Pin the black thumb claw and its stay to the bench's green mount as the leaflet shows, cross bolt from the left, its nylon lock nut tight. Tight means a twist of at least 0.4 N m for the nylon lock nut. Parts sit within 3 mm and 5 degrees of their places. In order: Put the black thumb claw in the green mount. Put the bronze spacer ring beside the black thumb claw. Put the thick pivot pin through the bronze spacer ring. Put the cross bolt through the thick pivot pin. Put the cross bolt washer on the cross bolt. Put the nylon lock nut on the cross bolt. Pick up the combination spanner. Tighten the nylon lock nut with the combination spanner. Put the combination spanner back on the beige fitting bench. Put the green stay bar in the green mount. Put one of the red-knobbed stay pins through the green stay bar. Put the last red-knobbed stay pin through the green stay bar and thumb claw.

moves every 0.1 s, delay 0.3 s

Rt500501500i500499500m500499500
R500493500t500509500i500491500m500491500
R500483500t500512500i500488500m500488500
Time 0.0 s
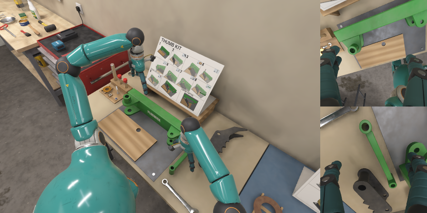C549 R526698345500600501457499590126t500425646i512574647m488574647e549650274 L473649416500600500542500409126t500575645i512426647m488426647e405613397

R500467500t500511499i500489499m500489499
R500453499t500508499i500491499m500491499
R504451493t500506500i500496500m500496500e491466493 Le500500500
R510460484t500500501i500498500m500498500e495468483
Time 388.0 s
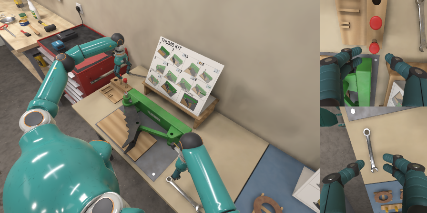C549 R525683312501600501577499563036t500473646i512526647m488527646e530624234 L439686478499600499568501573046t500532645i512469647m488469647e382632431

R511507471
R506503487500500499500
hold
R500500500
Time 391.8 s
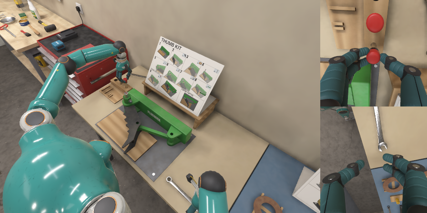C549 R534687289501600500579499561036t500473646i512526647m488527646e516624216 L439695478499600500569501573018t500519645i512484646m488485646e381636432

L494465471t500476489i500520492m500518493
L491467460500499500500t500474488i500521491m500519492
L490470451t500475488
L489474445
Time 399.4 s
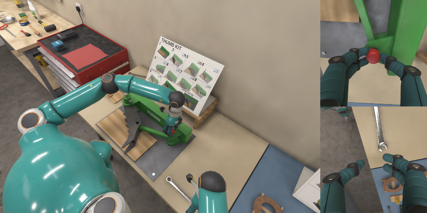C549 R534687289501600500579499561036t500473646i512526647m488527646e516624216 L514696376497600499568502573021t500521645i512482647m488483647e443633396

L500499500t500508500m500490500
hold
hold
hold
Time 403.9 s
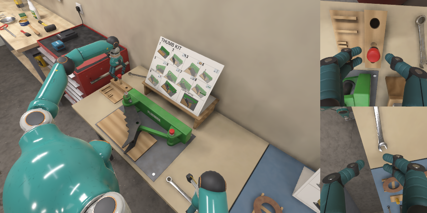C549 R534687289501600500579499561036t500473646i512526647m488527646e516624216 L428697488499600500568501573046t500532645i512469647m488469647e379638433

Lt500496500i500505499m500504500
Li500506499m500505500
Lt500496500i500505500m500505500
Lt500496500i500504500m500505500
Lt500496500i500504500m500505500
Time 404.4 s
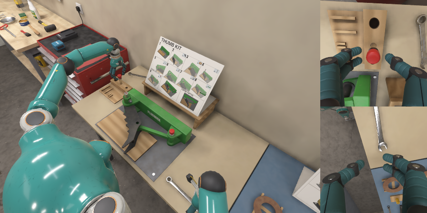C549 R534687289501600500579499561036t500473646i512526647m488527646e516624216 L429697488499600501569500573042t500530645i512471647m488471647e379638433

Lt500496500i500505500m500505500
Lt500496500i500505500m500505500
Lt500496500i500505500m500505500
Lt500496500i500505500m500505500
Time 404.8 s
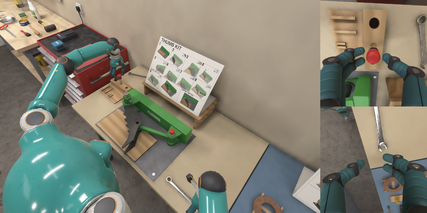C549 R534687289501600500579499561036t500473646i512526647m488527646e516624216 L428697488499600501569500573032t500525645i512476646m488477647e379638433

Lt500496500i500505500m500505500
Lt500501500i500505500m500505500
Lt500495499i500503499m500504499
Lt500484494i500510496m500511496
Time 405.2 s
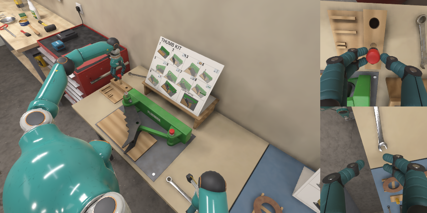C549 R534687289501600500579499561036t500473646i512526647m488527646e516624216 L428697488499600501569500573022t500521645i512482647m488482647e379638433

Lt500474488i500517492m500517492
Lt500473487i500519491m500519491
Lt500480491i500515494m500515494
Lt500483493i500513495m500512495
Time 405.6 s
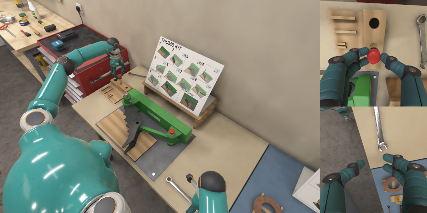C549 R534687289501600500579499561036t500473646i512526647m488527646e516624216 L428697488499600501569500573018t500519645i512483646m488485647e379638433

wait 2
L500496500
L500491500
L499481498
L498473494
L496468485t500480491i500516494m500515494
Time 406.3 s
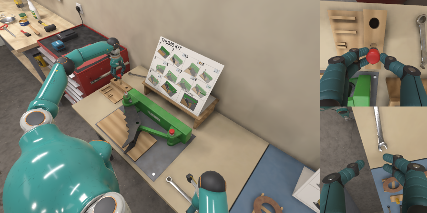C549 R534687289501600500579499561036t500473646i512526647m488527646e516624216 L429696488499600501569500573018t500519645i512483646m488485646e379637432

L494467474499499500500t500478490i500518493m500517493
L493467463t500475488i500520492m500519492
L493471455
L496476448
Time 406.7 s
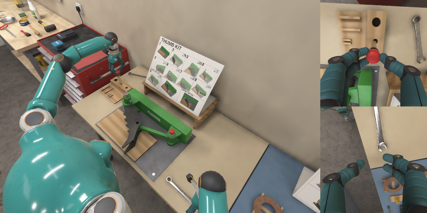C549 R534687289501600500579499561036t500473646i512526647m488527646e516624216 L427685483499600501569500573018t500519645i512483646m488485646e373630431

L501480445i500520491e476486491
L506485444e484487492
L510489442
L514491443
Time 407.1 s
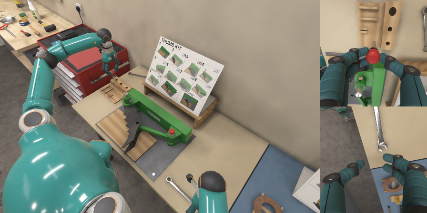C549 R534687289501600500579499561036t500473646i512526647m488527646e516624216 L425673463499600501568500573017t500518645i512483646m488485646e360624427

L519493444
L526495448
L532497451
L538499455e537491502
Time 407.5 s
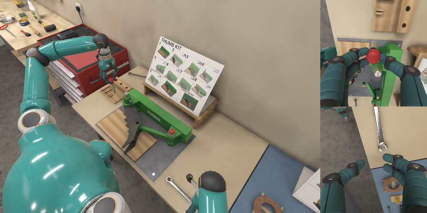C549 R534687289501600500579499561036t500473646i512526647m488527646e516624216 L430668438499600501568500573017t500518645i512483646m488485646e359620426

L541500458499500499500e543491500
L539504460e542493498
L534505463e540496496
L527509467e534499496
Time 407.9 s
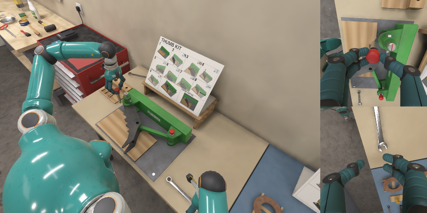C549 R534687289501600500579499561036t500473646i512526647m488527646e516624216 L445667417499600500568501573017t500518645i512483646m488485646e375617427

L522512471
L517512477
L514510483
L511509489
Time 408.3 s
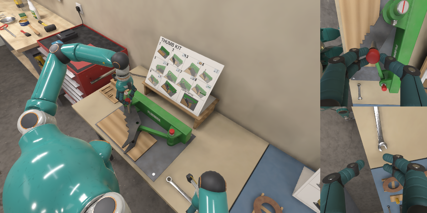C549 R534687289501600500579499561036t500473646i512526647m488527646e516624216 L459670402499600500568501573017t500518645i512483646m488485646e391616425

L508507494
L506505497
L504503498
L502501499
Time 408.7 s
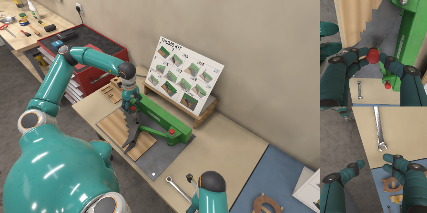C549 R534687289501600500579499561036t500473646i512526647m488527646e516624216 L465675395499600500568501573017t500518645i512483646m488485646e397617424

hold
hold
L499501501
L499502501
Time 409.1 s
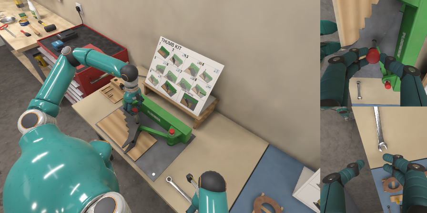C549 R534687289501600500579499561036t500473646i512526647m488527646e516624216 L466676394499600500568501573017t500518645i512483646m488485646e398617424

L499503501
L500503501
L500504501
L500504500
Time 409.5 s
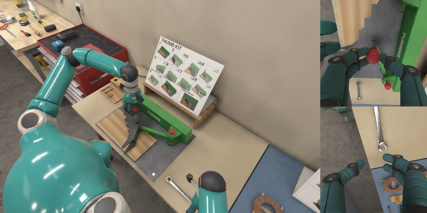C549 R534687289501600500579499561036t500473646i512526647m488527646e516624216 L466677395499600500568501573017t500518645i512483646m488485646e398618424

L500505500
L500505500
L500505500
L500504500
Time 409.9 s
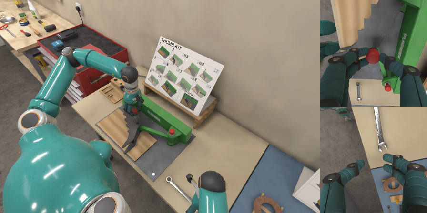C549 R534687289501600500579499561036t500473646i512526647m488527646e516624216 L466679395499600500568501573017t500518645i512483646m488485646e398619425

L500503500
L500502500
hold
hold
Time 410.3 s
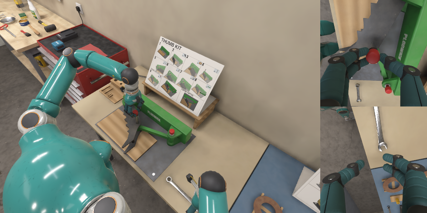C549 R534687289501600500579499561036t500473646i512526647m488527646e516624216 L466681395499600500568501573017t500518645i512483646m488485646e398620425

hold
L500503500
L500506500
L501511500500500501500
L501514500
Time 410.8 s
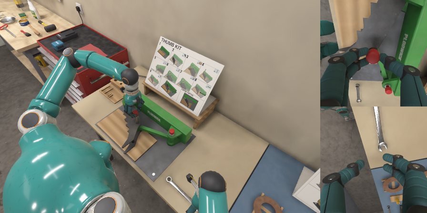C549 R534687289501600500579499561036t500473646i512526647m488527646e516624216 L466682395499600500568501573017t500518645i512483646m488485646e398620425

L501516500500500501500
L501516500500500502500
L501514500
L501511500
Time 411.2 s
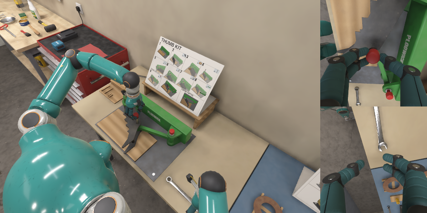C549 R534687289501600500579499561036t500473646i512526647m488527646e516624216 L466688395498600499568502573017t500518645i512483646m488485646e400623426

L500509500
L500507500
L500506500
L500506500
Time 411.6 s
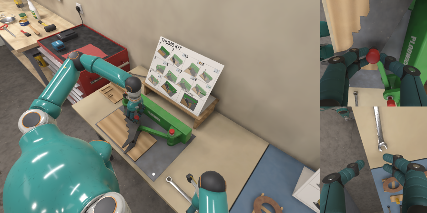C549 R534687289501600500579499561036t500473646i512526647m488527646e516624216 L467693395497600499568503573017t500518645i512483646m488485646e401626426

L500506500
L500505500
L500504500
L500502500
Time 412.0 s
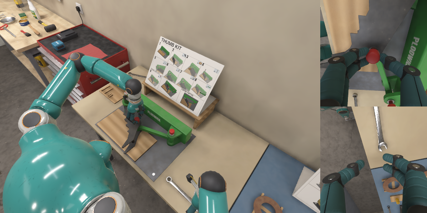C549 R534687289501600500579499561036t500473646i512526647m488527646e516624216 L467696395497600499568503573017t500518645i512483646m488485646e402627426

L500501500
hold
hold
Lt500488495i500511496m500510496
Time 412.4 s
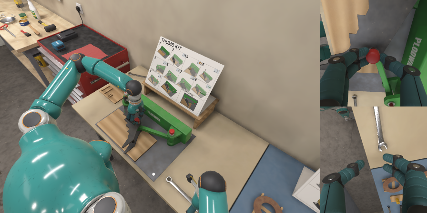C549 R534687289501600500579499561036t500473646i512526647m488527646e516624216 L467697395497600500568503573019t500519645i512483646m488484646e402628427

Lt500499500i500501500m500501500
Lt500501500i500499500m500499500
Lt500502500i500497500m500497500
Lt500503500i500497500m500497500
Lt500508500i500492500m500490500
Lt500512500i500489500m500486500
Lt500508500m500489500
Lm500495500
hold
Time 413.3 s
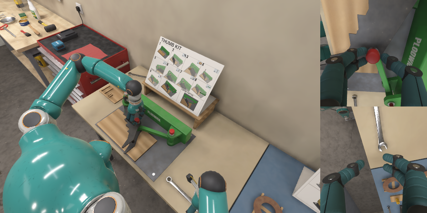C549 R534687289501600500579499561036t500473646i512526647m488527646e516624216 L467697395497600500568503573032t500526645i512477647m488477647e402628427

hold
hold
L500495500t500508500i500493500m500493500
L499489500e498491498
L495480500i500494500m500494500
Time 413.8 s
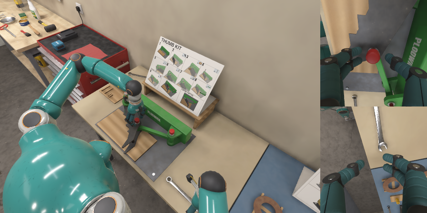C549 R534687289501600500579499561036t500473646i512526647m488527646e516624216 L467697395497600500568503573045t500532645i512469647m488469647e402628427

L488473499
L477466499500500499500
L467462499
L460462501500500499500
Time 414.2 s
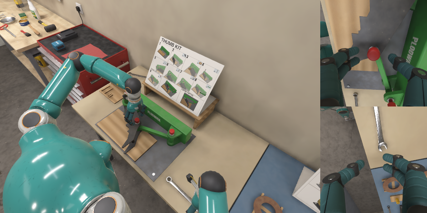C549 R534687289501600500579499561036t500473646i512526647m488527646e516624216 L465691395497600500568502573059t500539645i512463647m488463647e399623426

L456465503
L452471509500500500500
L449477515
L448483519
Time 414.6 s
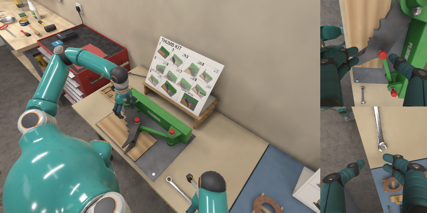C549 R534687289501600501579499561036t500473646i512526647m488527646e516624216 L450675395499600500568501573060t500539645i512462647m488462647e381616426

L450487520e442502489
L460491517e454502487
L474494511
L487498506
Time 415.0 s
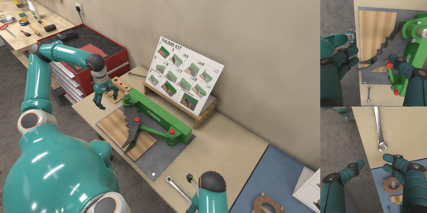C549 R534687289501600501579499561036t500473646i512526647m488527646e516624216 L428665401500600500568500573060t500539645i512462647m488462647e355616423

hold
hold
hold
hold
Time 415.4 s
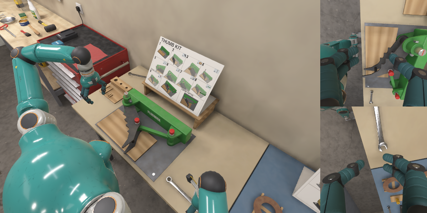C549 R534687289501600500579499561036t500473646i512526647m488527646e516624216 L418663405499600500568501573060t500539645i512462647m488462647e346616420

hold
hold
hold
hold
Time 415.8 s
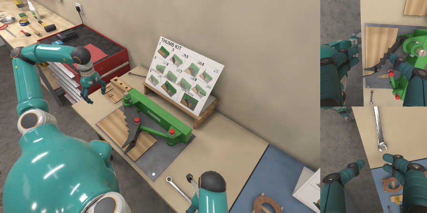C549 R534687289501600500579499561036t500473646i512526647m488527646e516624216 L418663405499600500568501573060t500539645i512462647m488462647e347616420

hold
hold
hold
hold
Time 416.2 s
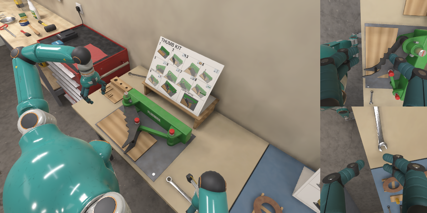C549 R534687289501600500579499561036t500473646i512526647m488527646e516624216 L418663405499600500568501573060t500539645i512462647m488462647e347616420

hold
hold
hold
hold
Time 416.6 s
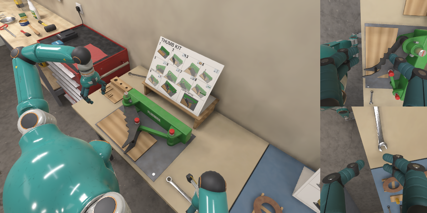C549 R534687289501600500579499561036t500473646i512526647m488527646e516624216 L418663405499600500568501573060t500539645i512462647m488462647e347616420

done
